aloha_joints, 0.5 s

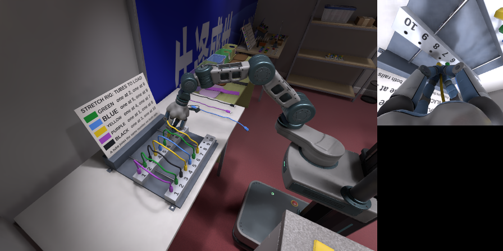R joints 22 -45 43 67 -12 50 -57, 717 205 922, 24 24 -94, -3 97 24, 2, tips 0 -8 160, 10 0 157, 0 13 159, -12 0 159. Torso joints 559. Base. Camera 326 731 1515, 37 -66 -66, -87 -49 1
[0.381, -0.782, 0.758, 1.177, -0.206, 0.874, -0.991, 0.01, 0.000, -0.008, 0.160, 0.010, 0.000, 0.157, 0.000, 0.013, 0.159, -0.012, 0.000, 0.159, 0.559, 0.000, 0.000, 0.000]

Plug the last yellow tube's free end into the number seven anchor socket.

[0.392, -0.807, 0.772, 1.216, -0.187, 0.820, -0.998, 0.00, 0.000, 0.019, 0.143, -0.018, 0.000, 0.137, 0.000, -0.020, 0.136, 0.021, 0.000, 0.136, 0.559, 0.000, 0.000, 0.000]
